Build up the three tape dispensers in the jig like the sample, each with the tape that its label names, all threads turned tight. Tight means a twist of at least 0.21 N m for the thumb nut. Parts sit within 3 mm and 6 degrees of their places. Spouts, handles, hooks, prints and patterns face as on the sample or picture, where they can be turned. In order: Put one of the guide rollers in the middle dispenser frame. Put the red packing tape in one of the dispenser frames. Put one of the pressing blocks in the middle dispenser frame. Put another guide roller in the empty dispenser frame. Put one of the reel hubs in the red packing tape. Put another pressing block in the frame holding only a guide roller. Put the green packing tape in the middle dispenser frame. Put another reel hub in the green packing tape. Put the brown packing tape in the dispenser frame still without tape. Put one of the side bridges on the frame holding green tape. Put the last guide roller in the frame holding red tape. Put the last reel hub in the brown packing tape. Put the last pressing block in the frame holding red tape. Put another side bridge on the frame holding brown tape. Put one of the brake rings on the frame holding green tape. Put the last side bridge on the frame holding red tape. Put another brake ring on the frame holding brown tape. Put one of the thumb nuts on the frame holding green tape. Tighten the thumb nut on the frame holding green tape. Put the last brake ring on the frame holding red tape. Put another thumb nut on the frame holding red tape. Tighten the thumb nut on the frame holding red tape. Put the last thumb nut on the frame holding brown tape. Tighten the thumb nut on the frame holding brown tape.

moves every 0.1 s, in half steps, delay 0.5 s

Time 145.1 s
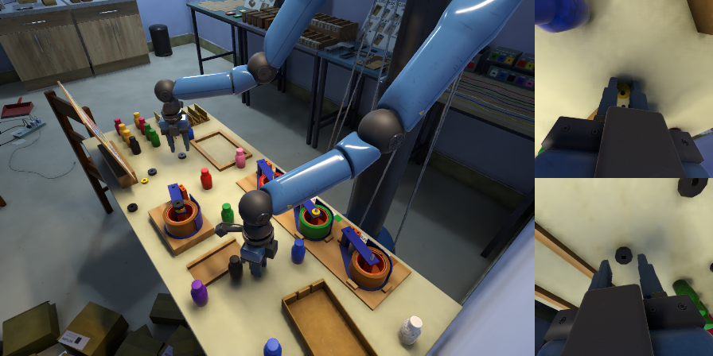C541 R413669477500600500401500483042e491595489 L492676357500600500465500406021e559591391

L587454499
R500500500500500500469 L593470497
R500500500 L596482497
L599490496
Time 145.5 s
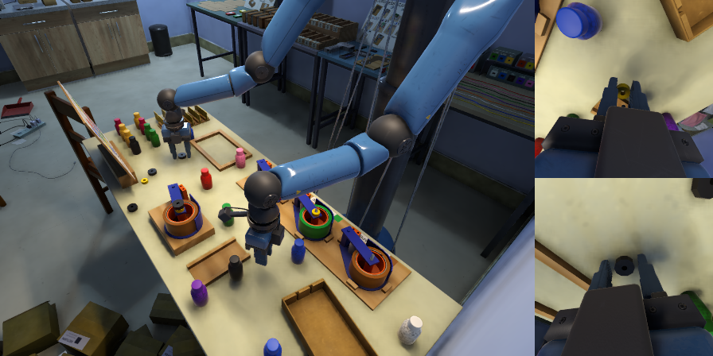C541 R413677477500600500401500483042e489594489 L496661357500600500465500406021e566596393

L601498498
L599500496498500499500
L599502496
L598502498
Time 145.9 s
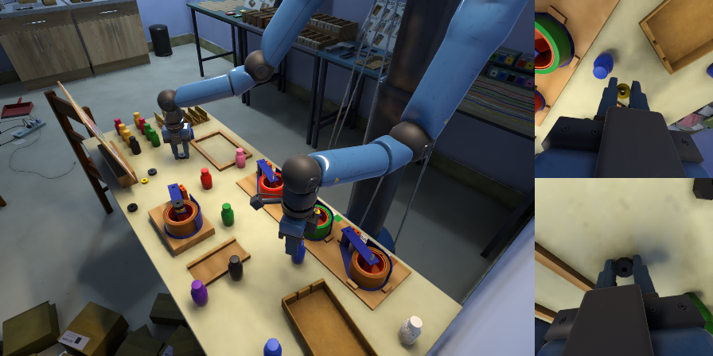C541 R413677477500600500401500483029e488593489 L515652357499600500465500406021e581603398

L595502498
L591504497
L569506498
L543506499
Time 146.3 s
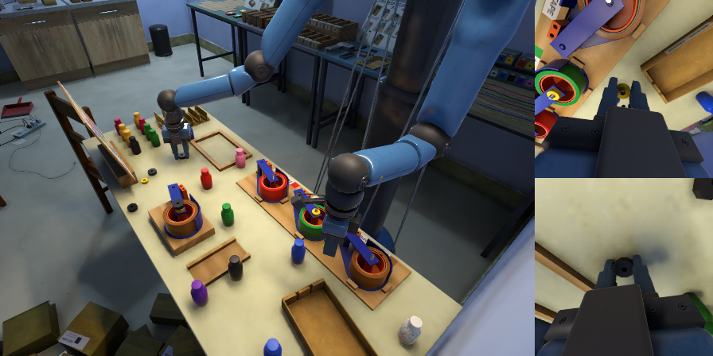C541 R413677477500600500401500483029e488593489 L537651356500600500465500406021e596607406

L523504498
L511502499
hold
hold
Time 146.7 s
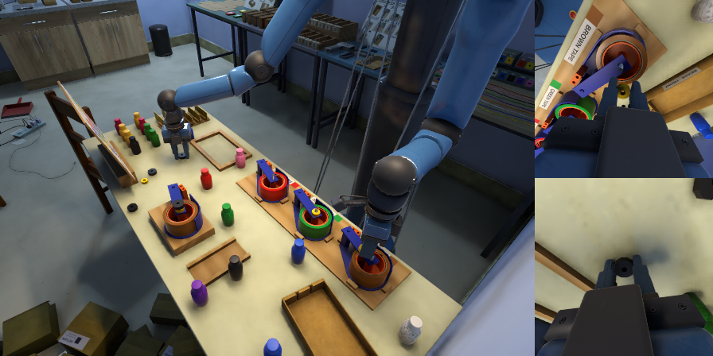C541 R413677477500600500401500483029e488593489 L558652355500600500465500406021e607607415

L500500500
hold
L500502500
L501508498
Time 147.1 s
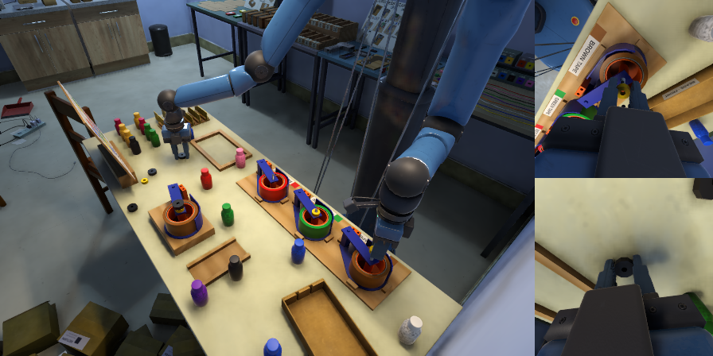C541 R413677477500600500401500483029e488593489 L562653355500600500465500406021e609607419

L501516498
L502518501
L502516501
L500516500
L500518500
L500518500
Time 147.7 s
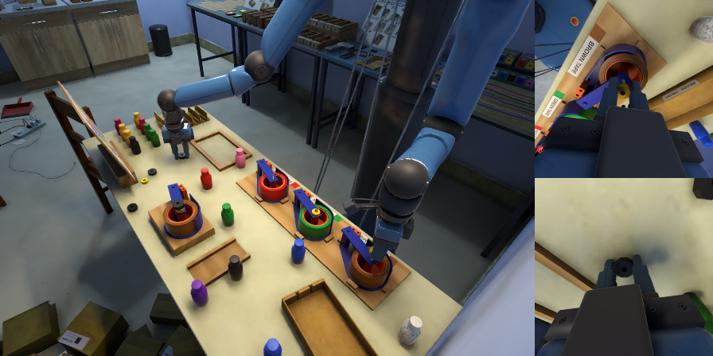C541 R413677477500600500401500483029e488593489 L562654355500600500465500406021e609607419

L500514500
hold
hold
R500476500500498500500 L502502501500500500510
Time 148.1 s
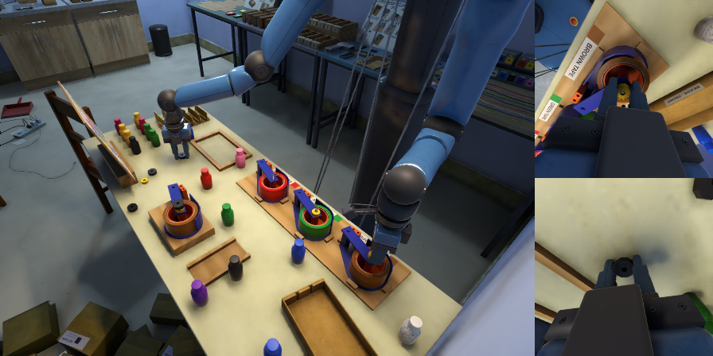C541 R413677477500600500401500483029e488593489 L563658355500600500465500406021e610607419

R504450498500494500500 L502502501500500500508
R517428488500488500500
R533418476500482500500
R552424462500478500500
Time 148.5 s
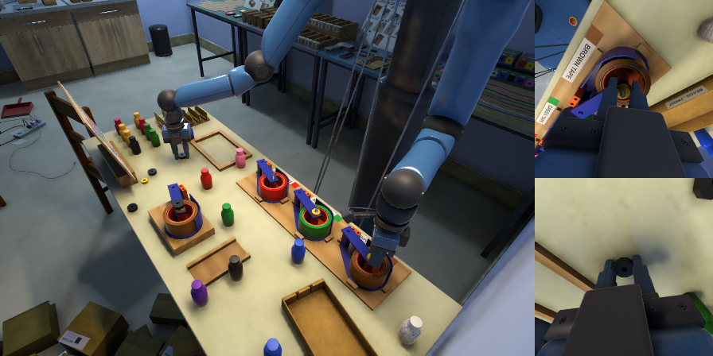C541 R413677477500600500401500483029e488593489 L562660355500600500465500406021e610607419

R568440452501474498500
R579458446500474497500
R583474441500474497500 L500496500
R584486440500474500500 L500480500
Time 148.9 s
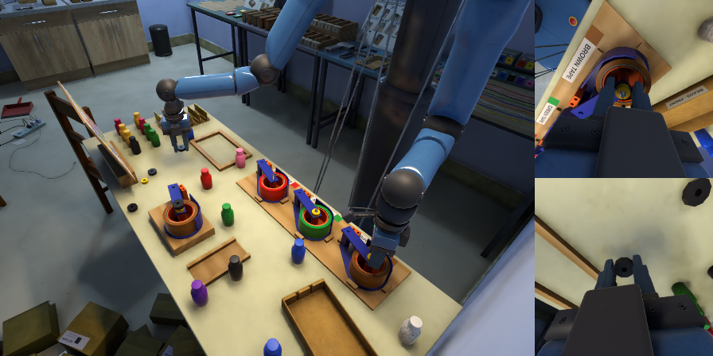C541 R415667476500600500402500478029e493596489 L563660355500600500465500406029e610607420

R585494438500476500500 L501460498
R588498438498476499500 L508442494
R587500439498476499500 L516438487
R587500439500476497500 L535454474
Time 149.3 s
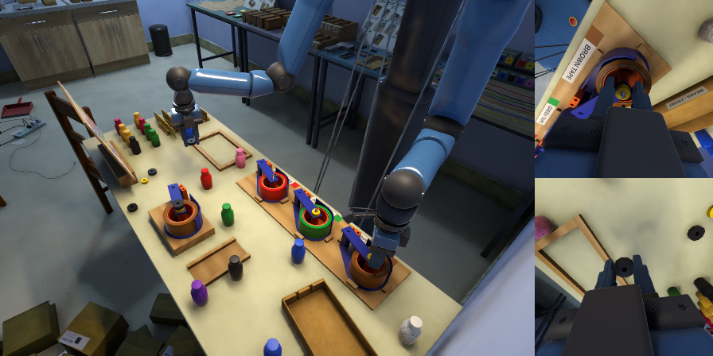C541 R428653466500600500408500461029e505602488 L563661355500600500465500406029e610607420

R585500438500478497500 L549478463
R585502438498478499500 L548496464
R585502438500478500500 L536508475
R585500438500478500500 L519506487
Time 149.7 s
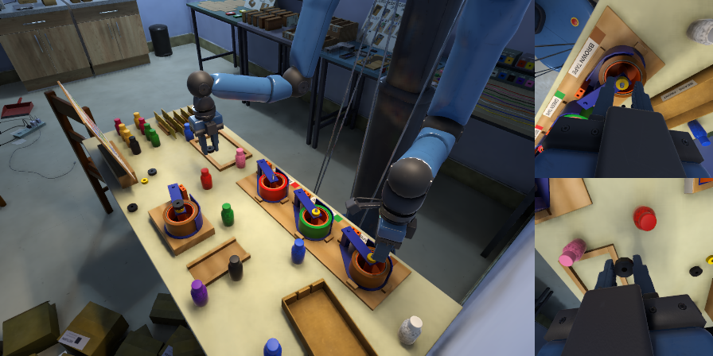C541 R450651451499600500418499442029e518605488 L564651354500600499465499406029e609607419

R587500439498478499500 L505502497
R585500438498478499500 L500500500
R585500438498476499500
R585502438498476499500
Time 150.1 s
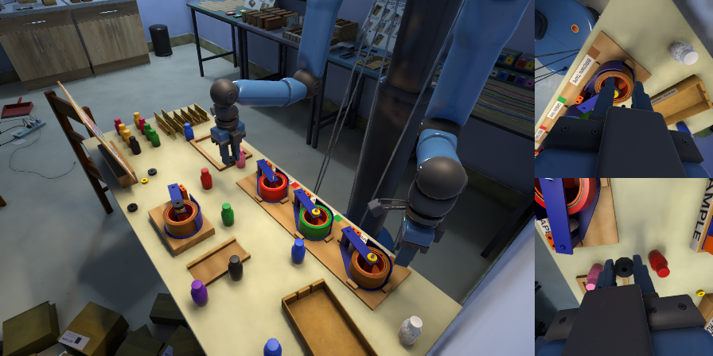C541 R469651437500600500430500429029e527607489 L573647347500600500465500406029e607607417

R585502438500478497500
R586500437500476497500
R586500437498476499500
R585502438500476500500
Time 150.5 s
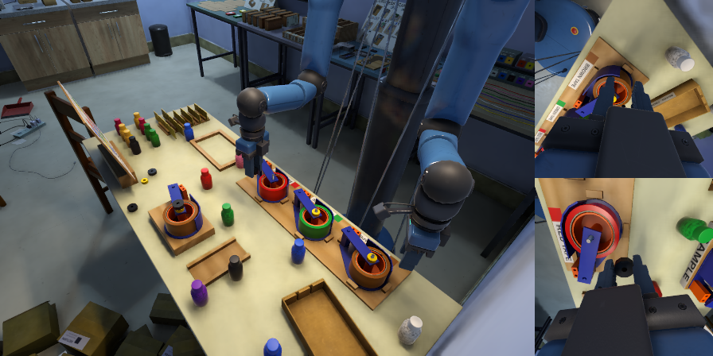C541 R488651424499600500443500418029e531607489 L575647346500600500465500406029e607607417

R584502437500474500500
R582502438498470499500
R577504442498470499500
R552504460498476499500
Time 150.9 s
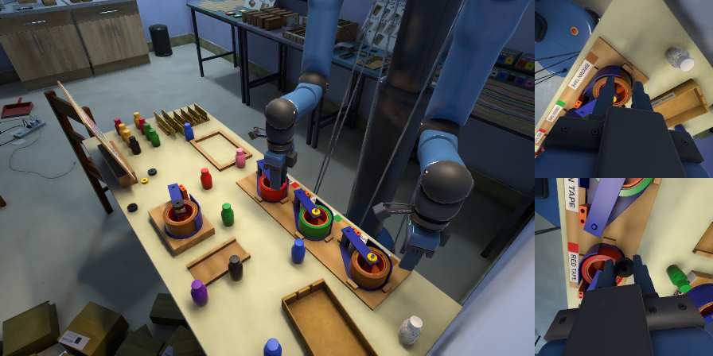C541 R507651410500600500459500409029e532607485 L575647346500600500465500406029e607607417

R527502480498484499500
R511502493500490497500
R504500495
R500500497500498500500
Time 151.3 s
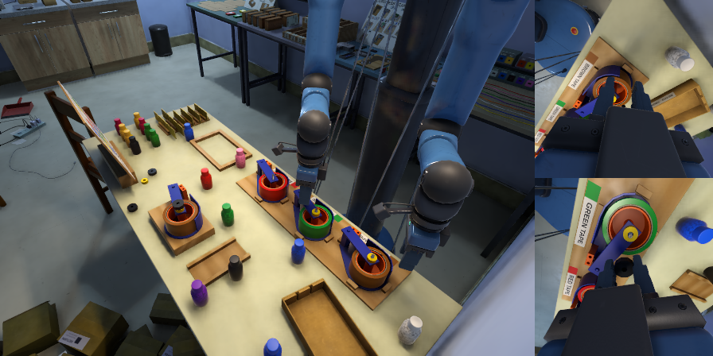C541 R525652397499600500479500402029e534605477 L575647346500600500465500406029e607607417

hold
hold
hold
R500508500
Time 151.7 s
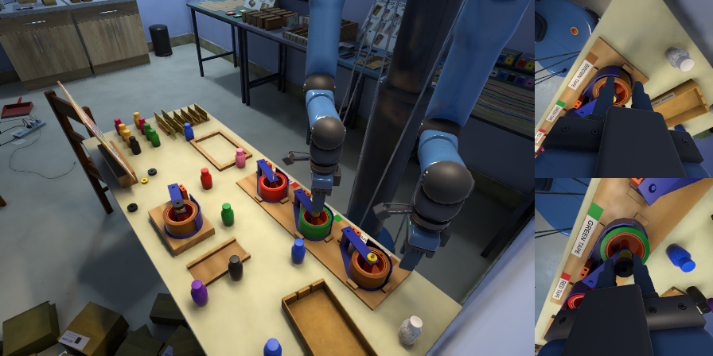C541 R531653393501600500490500401029e535604472 L575647346500600500465500406029e607607417

R500516500
R500514500
R500510500
R500510500
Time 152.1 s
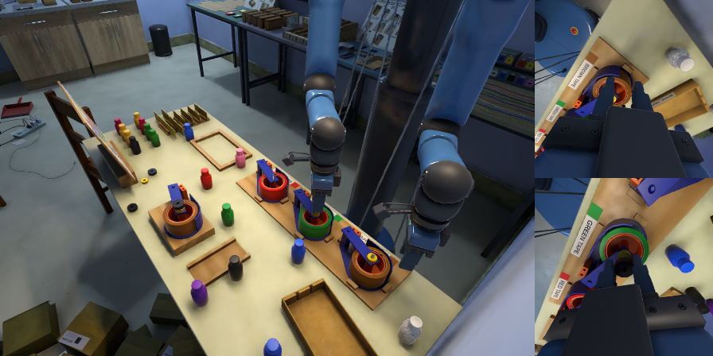C541 R531653392500600500491500400029e535604472 L575648346500600500465500406029e607607417

R502510501
hold
hold
R500502500500546500500
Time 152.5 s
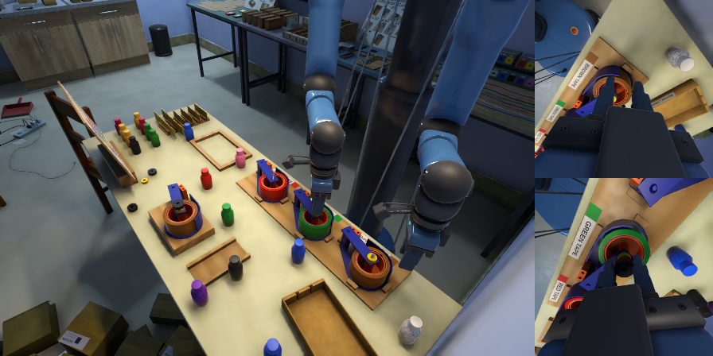C541 R531656392500600500490500400029e535604472 L575647346500600500465500406029e607607417

R500502500500590500500
R499502502500604500500
R499502502500608500500
R499502502500608500500
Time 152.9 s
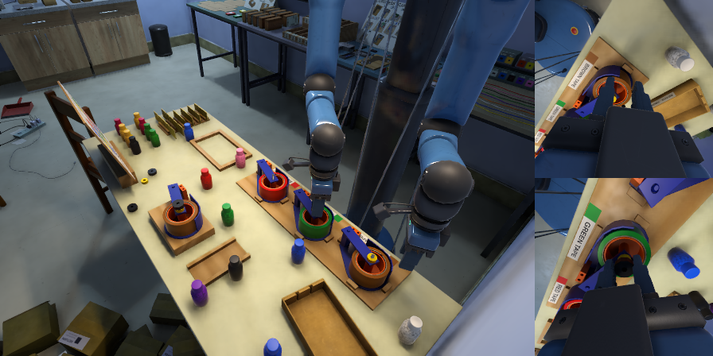C541 R531657392500600500490500400029e535604472 L575647346500600500465500406029e607607417

R499502502500608500500
R500502503500608500500
R502502501500606500500
R502502501500606500500
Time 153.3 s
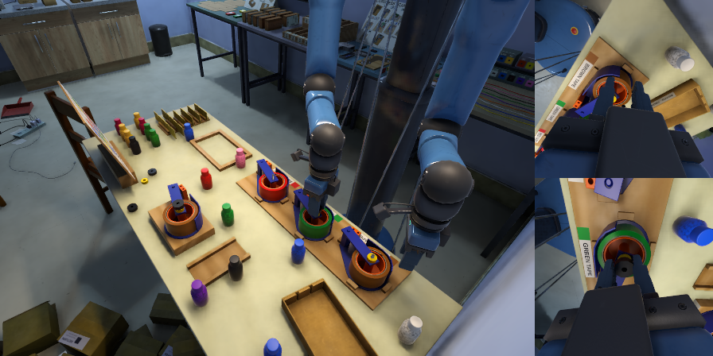C541 R531657392500600500433500425029e535604472 L575647346500600500465500406029e607607417

R502502501500608500500
R502502501500608500500
R502502501500608500500
R502502501500608500500
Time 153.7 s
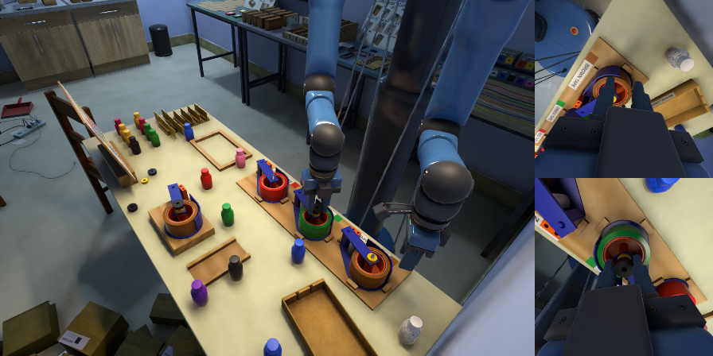C541 R531657392500600500400500497029e535604472 L575647346500600500465500406029e607607417

R500502500500608500500
R500502500500608500500
R500502500500608500500
R500502500500606500500
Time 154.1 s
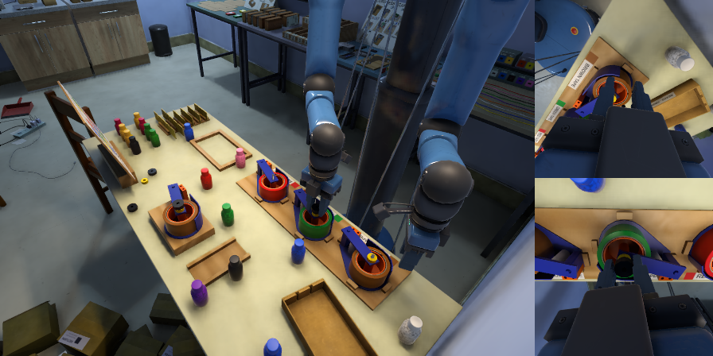C541 R531657392500600500429500570029e535604472 L575647346500600500465500406029e607607417

R500502500500606500500
R500502500500608500500
R500502500500608500500
R501502498500608500500
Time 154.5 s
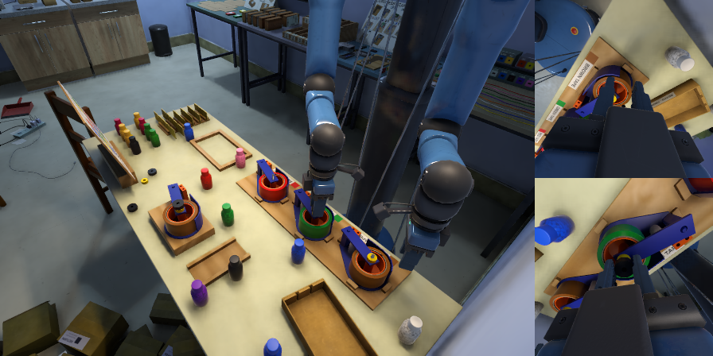C541 R531657392500600500493500600029e535604472 L575647346500600500465500406029e607607417

R501502498500600500510
R500502500500562500509
R500502500500522500500
hold
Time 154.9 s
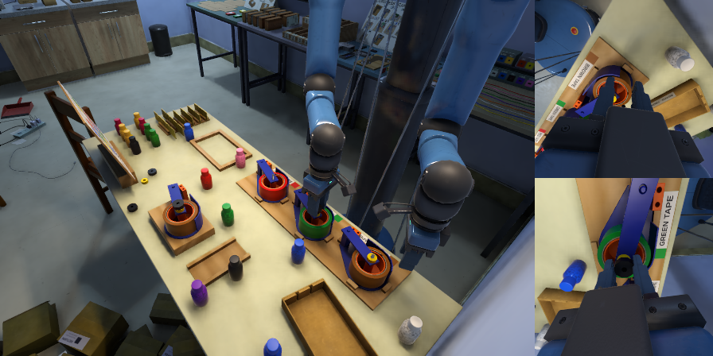C541 R531657393500600500574500567029e535604472 L575647346500600500465500406029e607607417

hold
hold
hold
hold
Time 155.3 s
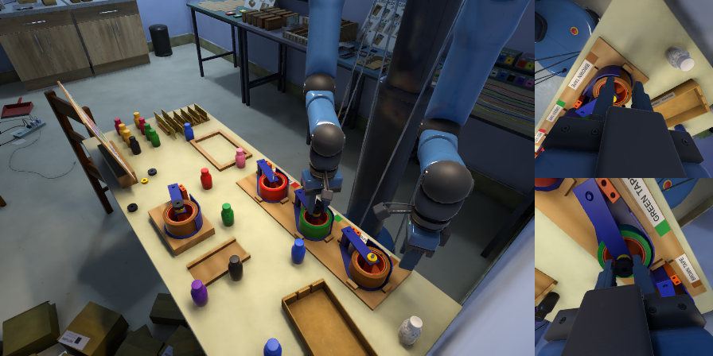C541 R531657393500600500599500516029e535604472 L575647346500600500465500406029e607607417

R500498500500458500500
R500500500500414500500
R500500500500398500500
R500500500500398500500
R500500500500398500500
R500500500500398500500
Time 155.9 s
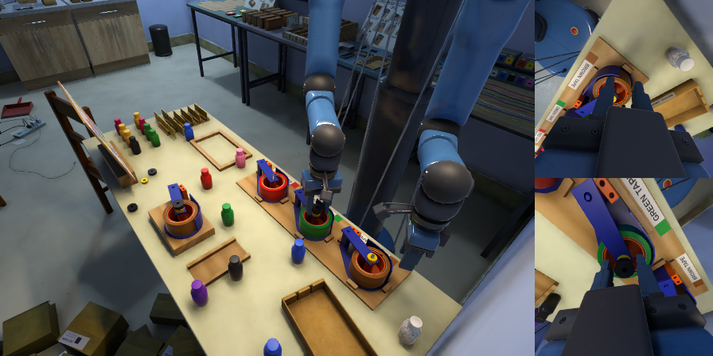C541 R531658393500600500599500515038e535604472 L575647346500600500465500406029e607607417

R500500500501398498500
R500498500501398498500
R500498500500398500500
R500500500500398500500
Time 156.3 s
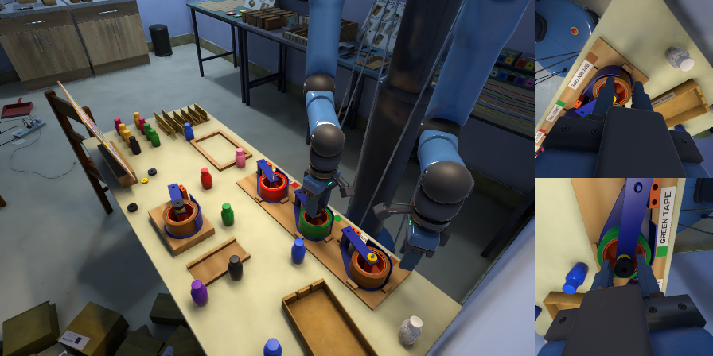C541 R531658392500600500572500570038e535604472 L575647346500600500465500406029e607607417

R500500500500396500500
R500498500500396500500
R500500500500398500500
R500500500500398500500
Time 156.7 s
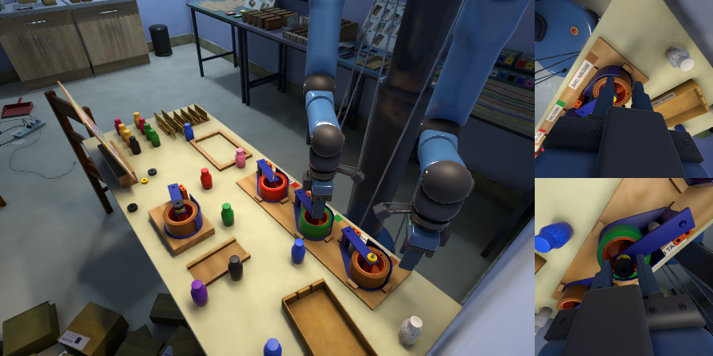C541 R531658392500600500502500600038e535604472 L575647346500600500465500406029e607607417

R500500500500398500500
R502500501500398500500
R502500501500398500500
R500498500500398500500
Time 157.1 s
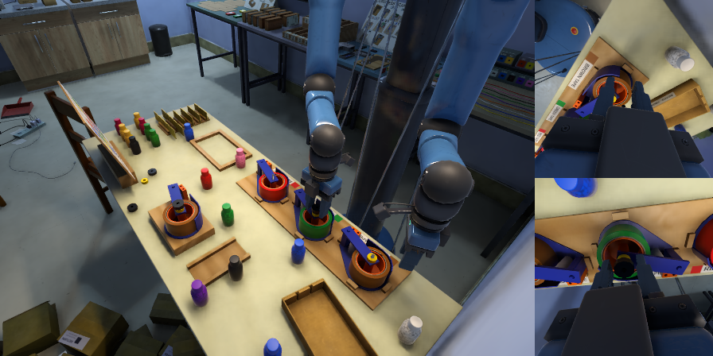C541 R531657392500600500424500565038e535604472 L575647346500600500465500406029e607607417

R500498500500398500500
R500500500500398500500
R500500500500396500500
R500500500500396500500
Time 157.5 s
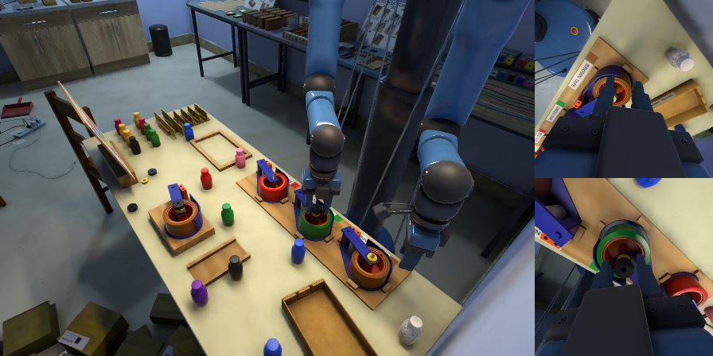C541 R531658392500600500400500492038e535604472 L575647346500600500465500406029e607607417

R500500500500398500500
R500500500500398500500
R500498500500398500500
R500498500500398500500
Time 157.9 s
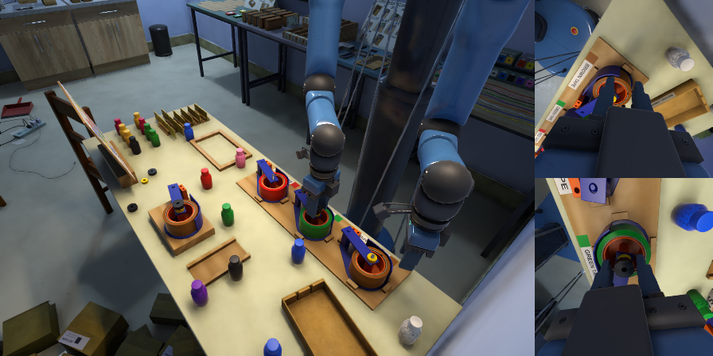C541 R531658392500600500435500424038e535604472 L575647346500600500465500406029e607607417

R500500500500398500500
R500500500500398500500
R500500500500398500500
R500500500500404500500
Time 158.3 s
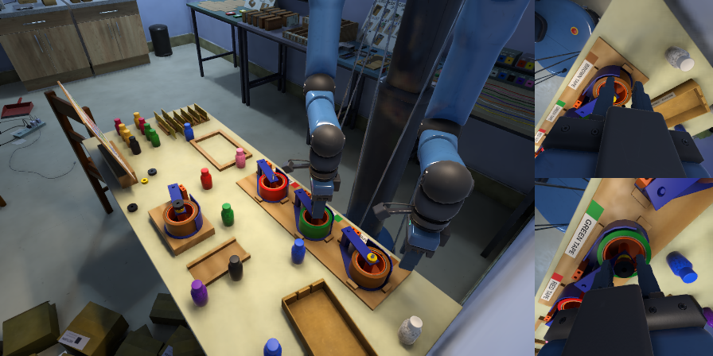C541 R531658392500600500508500400038e535604472 L575647346500600500465500406029e607607417

R499500502500440500500
hold
hold
R500498500500500500462
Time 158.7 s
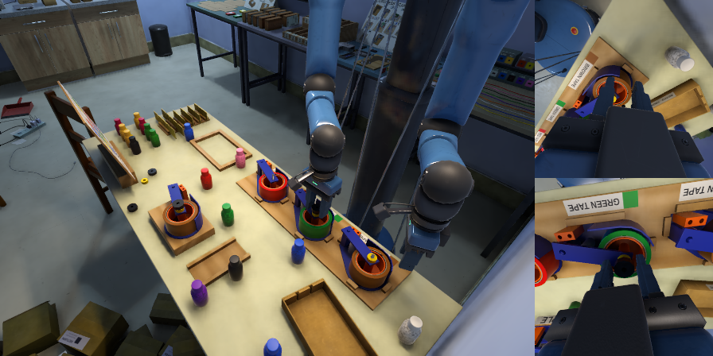C541 R531658392500600500576500435038e535604472 L575647346500600500465500406029e607607417

hold
hold
hold
hold
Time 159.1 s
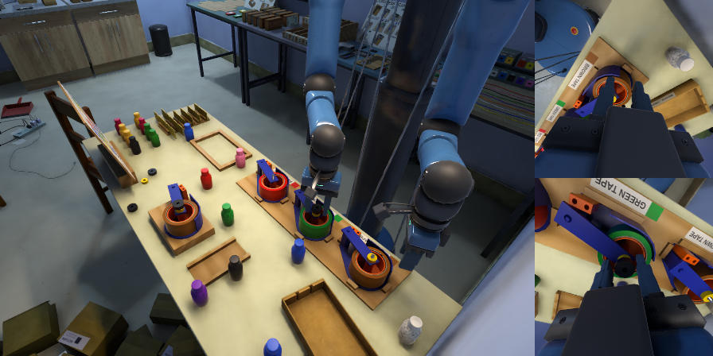C541 R531658392500600500597500475038e535604472 L575647346500600500465500406029e607607417

hold
R502500501
hold
hold
R500500500500544500500
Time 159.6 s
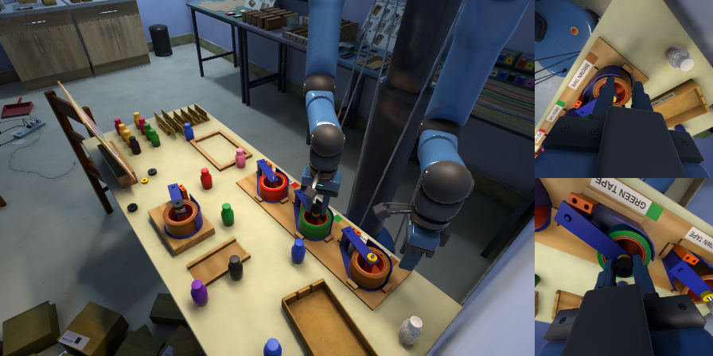C541 R531657392500600500597500475029e535604472 L575647346500600500465500406029e607607417

R500500500500588500500
R500500500500602500500
R500500500500602500500
R500500500500602500500
R500500500500602500500
R500500500500602500500
R500500500500602500500
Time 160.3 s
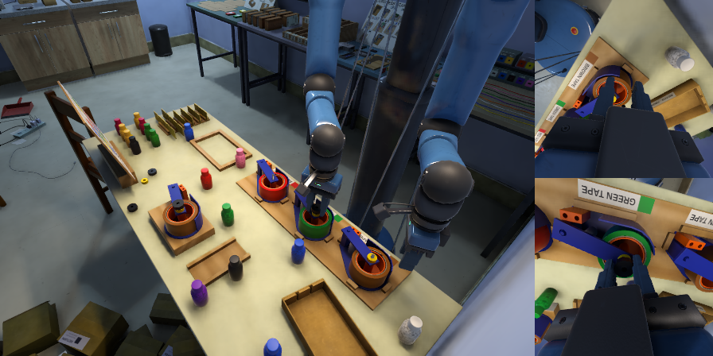C541 R531657392500600500584500445028e535604472 L575647346500600500465500406029e607607417

R500500500500602500500
R500500500500602500500
R500500500500602500500
R500500500500604500500
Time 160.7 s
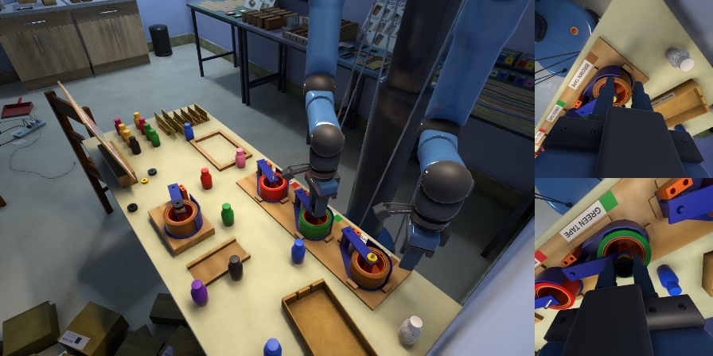C541 R531658392500600500530500405028e535604472 L575647346500600500465500406029e607607417

R500500500500604500500
R500500500500602500500
R500500500500602500500
R500500500500602500500
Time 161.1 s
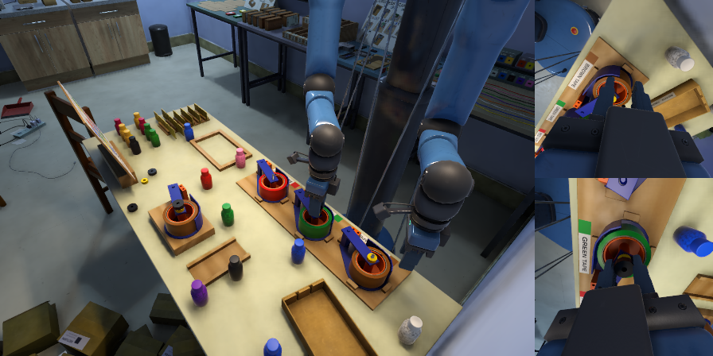C541 R531658392500600500455500411028e535604472 L575647346500600500465500406029e607607417

R500500500500602500500
R500500500500602500500
R500500500500602500500
R500500500500604500500
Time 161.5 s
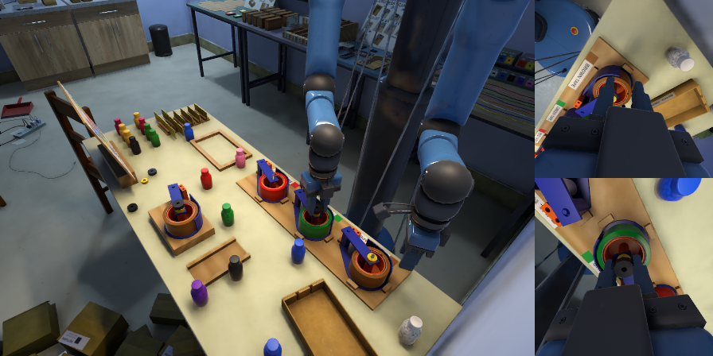C541 R531658392500600500402500479028e535604472 L575647346500600500465500406029e607607417

R500500500500604500500
R500500500500602500500
R500500500500602500500
R500500500500602500500
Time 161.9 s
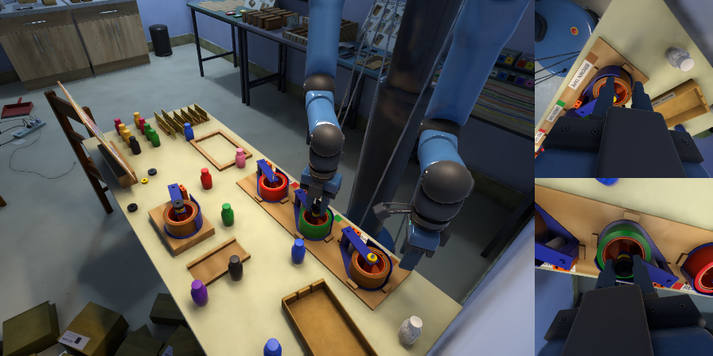C541 R531658392500600500415500553028e535604472 L575647346500600500465500406029e607607417

R500500500500602500500
R500500500500604500500
R500500500500604500500
R500500500500602500500
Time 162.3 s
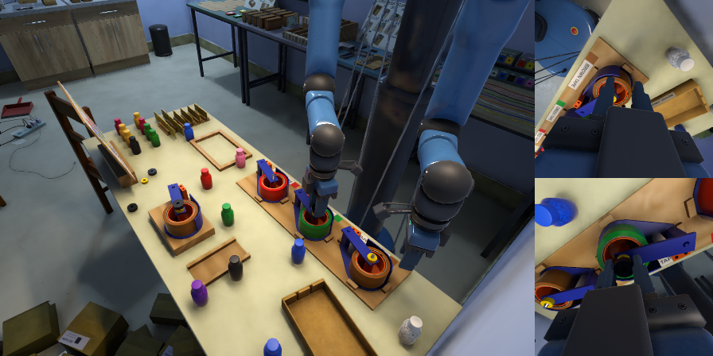C541 R531658392500600500478500598028e535604472 L575647346500600500465500406029e607607417

R500500500500602500500
R500500500500596500510
R500500500500558500509
R500500500500520500500
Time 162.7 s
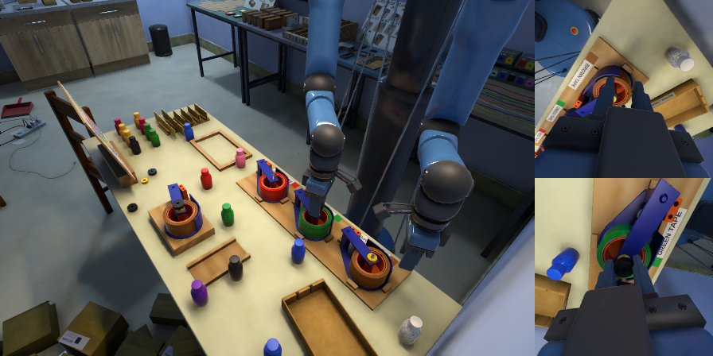C541 R531658392500600500554500584028e535604472 L575647346500600500465500406029e607607417

hold
hold
hold
hold
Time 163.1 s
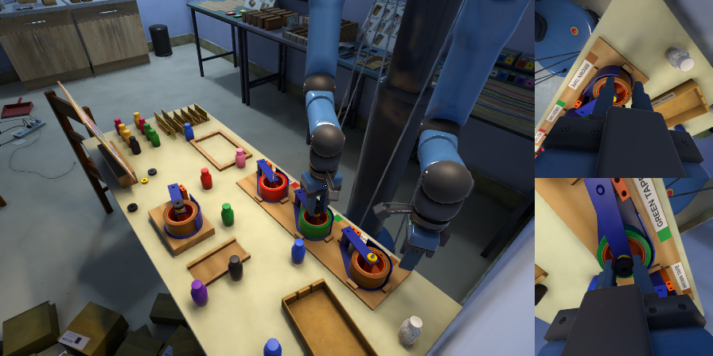C541 R531658392500600500597500524028e535604472 L575647346500600500465500406029e607607417

hold
R502500501500456500500
R502500501500412500500
R500500500500398500500
R500500500500398500500
R500500500500398500500
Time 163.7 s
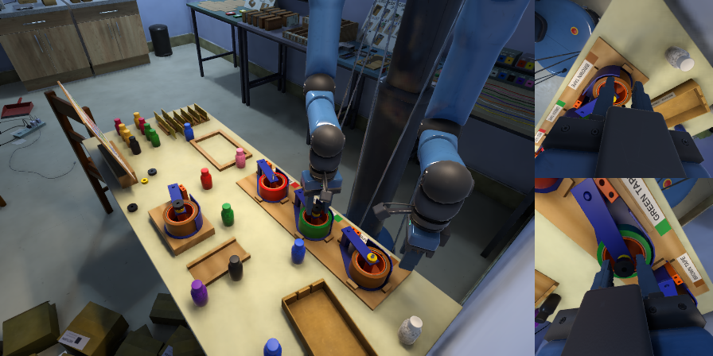C541 R531658392500600500599500515037e535604472 L575647346500600500465500406029e607607417

R500498500501398498500
R500498500501398498500
R500500500500398500500
R500500500500398500500
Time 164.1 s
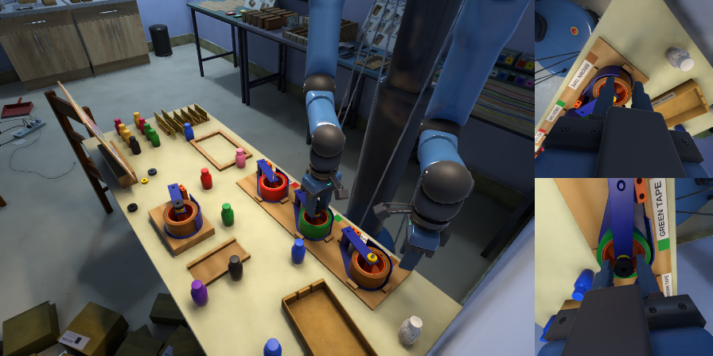C541 R531658392500600500584500555037e535604472 L575647346500600500465500406029e607607417

R500500500500398500500
R500500500500398500500
R499500502500398500500
R500498500500398500500
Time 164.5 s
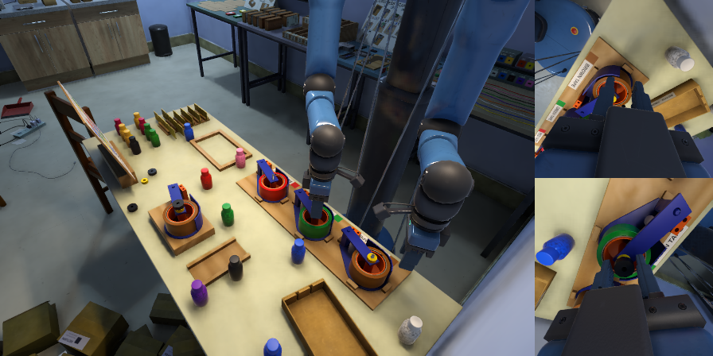C541 R531658392500600500511500599037e535604472 L575647346500600500465500406029e607607417

R500498500500398500500
R500500500500398500500
R500500500500398500500
R502500501500396500500
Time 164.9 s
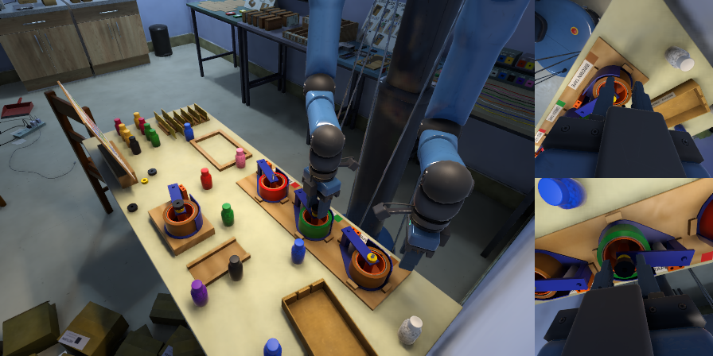C541 R531658392500600500438500578037e535604472 L575647346500600500465500406029e607607417

R502500501500396500500
R500500500500398500500
R500500500500398500500
R500498500500398500500
